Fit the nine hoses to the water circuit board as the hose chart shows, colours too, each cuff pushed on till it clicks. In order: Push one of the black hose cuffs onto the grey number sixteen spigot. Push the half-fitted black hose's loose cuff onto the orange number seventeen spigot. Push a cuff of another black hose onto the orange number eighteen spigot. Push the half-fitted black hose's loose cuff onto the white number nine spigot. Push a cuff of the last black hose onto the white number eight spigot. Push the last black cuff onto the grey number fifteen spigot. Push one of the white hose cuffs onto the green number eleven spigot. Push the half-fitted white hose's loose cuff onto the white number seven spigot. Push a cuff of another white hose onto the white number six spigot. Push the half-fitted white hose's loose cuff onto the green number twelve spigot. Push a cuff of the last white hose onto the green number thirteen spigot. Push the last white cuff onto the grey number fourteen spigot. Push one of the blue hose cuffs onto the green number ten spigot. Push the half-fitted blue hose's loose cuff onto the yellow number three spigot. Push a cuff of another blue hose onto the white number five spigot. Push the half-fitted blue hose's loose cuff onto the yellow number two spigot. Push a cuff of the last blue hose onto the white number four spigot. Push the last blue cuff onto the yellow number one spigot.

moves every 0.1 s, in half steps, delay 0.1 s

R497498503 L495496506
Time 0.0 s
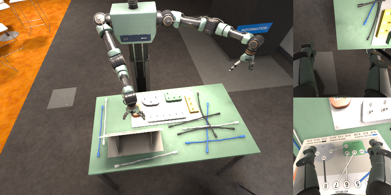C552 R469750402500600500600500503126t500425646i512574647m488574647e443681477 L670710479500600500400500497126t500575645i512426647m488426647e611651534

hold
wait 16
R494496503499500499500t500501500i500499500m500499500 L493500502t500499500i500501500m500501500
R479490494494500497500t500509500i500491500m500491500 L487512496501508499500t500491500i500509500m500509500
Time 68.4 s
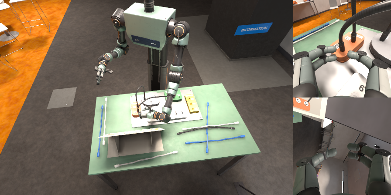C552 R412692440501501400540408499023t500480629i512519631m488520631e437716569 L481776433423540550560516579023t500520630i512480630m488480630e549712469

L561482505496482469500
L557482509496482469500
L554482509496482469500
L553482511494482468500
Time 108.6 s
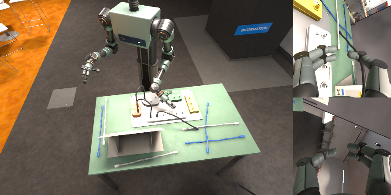C552 R388692444502501400540408500023t500480629i512519631m488520631e412716574 L548766432570541441496420439023t500520630i512481631m488480631e539713533

B522537536
B528547546
B531554553
B531554553
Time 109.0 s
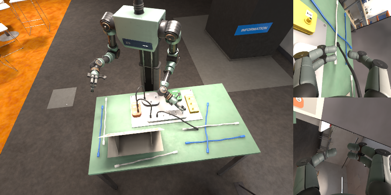C552 R410692419512501401539408504023t500480629i512519631m488520631e419717554 L571766425575542449503421439023t500520630i512481631m488480631e549713526

B530552551
B526545545
B521535535
B514523523
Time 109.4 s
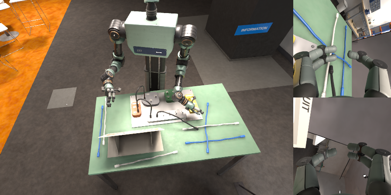C552 R443692391526501403539408509023t500480629i512519631m488520631e432716526 L601767419582542460512421440023t500520630i512481631m488480631e565713516

hold
hold
L492494506
hold
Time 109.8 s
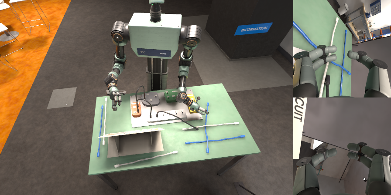C552 R449692386528501404538408510023t500480629i512519631m488520631e436716518 L607767419583542462513421441023t500520630i512481631m488480631e570712514

hold
hold
hold
hold
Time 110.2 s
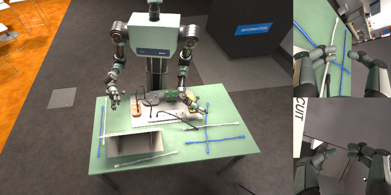C552 R449692387528501404538408510023t500480629i512519631m488520631e437716518 L606767419583542462513421441023t500520630i512481631m488480631e570713514

hold
Lt500501500i500499500m500499500
L500502500497492503500t500502500i500498500m500498500
L501506496496484507500
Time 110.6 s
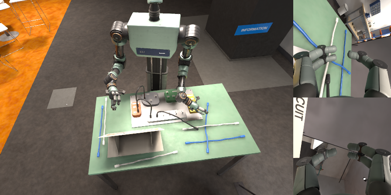C552 R448692387528501404538408510023t500480629i512519631m488520631e437716518 L606767419583542463513421441023t500521630i512480631m488480631e570713514

L501510490493480510500
L501512490492476512500
L500514489492470514500
L500514489491466516500
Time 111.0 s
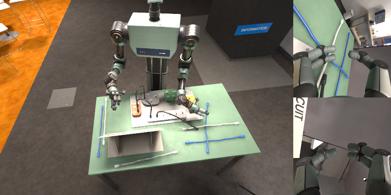C552 R449692387528501404538408510023t500480629i512519631m488520631e437716518 L606769417585546473528419448026t500522630i512479631m488479631e569715508

L500514489489466517500
L500514489489466517500
L500512489491466516500
L501512487491466516500
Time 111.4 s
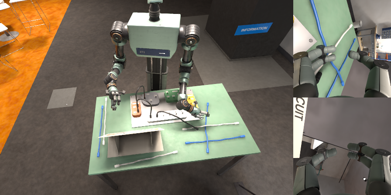C552 R449692387528501404538408510023t500480629i512519631m488520631e437716518 L606773415583555490548421463027t500522630i512479631m488478631e570717497

L500512489492466514500
L497512489491466516500
L497510489491466516500
L497510489492466514500
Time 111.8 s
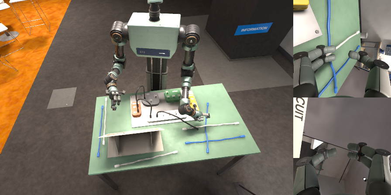C552 R449692386528501404538408510023t500480629i512519631m488520631e437716518 L606776413577564506563425481027t500522630i512479631m488478631e572718487

L497508489492466514500
L494508486491464516500
L492508488492464514500
L492506488492466514500
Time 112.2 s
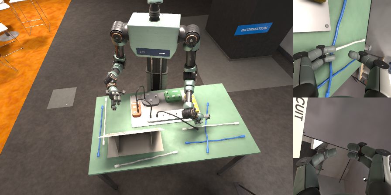C552 R449692387528501404538408510023t500480629i512519631m488520631e437716518 L604778410567572520573431503027t500522630i512479631m488478631e576718477

L491506489494464516500
L491506489494464516500
L490506488495466514500
L487504488493466513500
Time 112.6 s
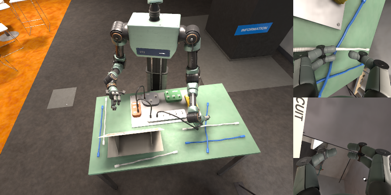C552 R449692387528501404538408510023t500480629i512519631m488520631e437716518 L602780408553579531576440524027t500522630i512479631m488478631e579716468

L484504488492464514500
L484504488494464516500
L484504488495464514500
L484502488495464514500
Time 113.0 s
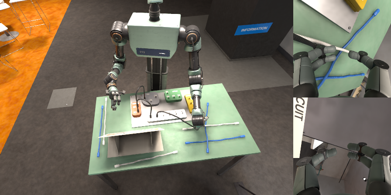C552 R449692387528501404538408510023t500480629i512519631m488520631e437716518 L598781405535585539573449546027t500522630i512479631m488478631e582714461

L480502489495464514500
L480502489495466514500
L478502488495464514500
L478502488496466513500
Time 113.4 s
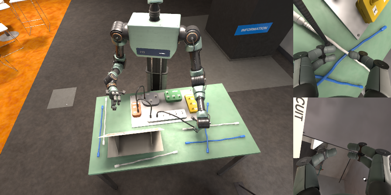C552 R449692387528501404538408510023t500480629i512519631m488520631e437716518 L594782402517589543563457564027t500522630i512479631m488478631e585711455

L481502488496468513500
L483502489496472513500
L487500493498478509500
L490498496499484507500
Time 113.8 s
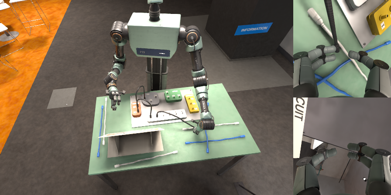C552 R449692386528501404538408510023t500480629i512519631m488520631e437716518 L590783400499590543551464578027t500522630i512479631m488478631e588709452

L494498500499490504500
hold
hold
hold
